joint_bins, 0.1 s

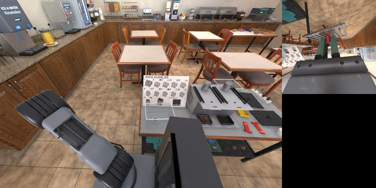R joints 21 41 121 -89 37 152, 405 -256 819, 0 -64 -77, 100 0 0, 13. Torso joints 497. Base. Head -83 43. Camera -51 85 1530, 9 -73 -68, -99 -12 0

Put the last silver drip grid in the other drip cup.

128 128 128 127 128 128 0 128 116 128 133 128 128
